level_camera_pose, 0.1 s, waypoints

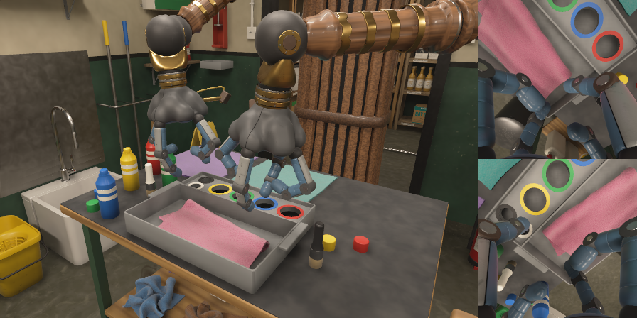R -122 294 698, 10 99 -7, -55 0 -84, 81, tips 0 -71 183, 34 0 132, 0 30 179, -34 0 132. L 36 295 551, -10 99 7, 57 0 82, 37, tips 0 27 177, 35 0 132, 0 -30 178, -34 0 132. Base. Camera 428, 0 37 93, 100 0 0
R469573425510599493445500416081t500500500i500500500m500500500r500500500 L509574388490599507557500582037t500500500i500500500m500500500r500500500 B500500500

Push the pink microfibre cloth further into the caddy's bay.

R470574423511599492461497408099t500480496i499500501r500500501 L513573394490599507557500582037r500500501
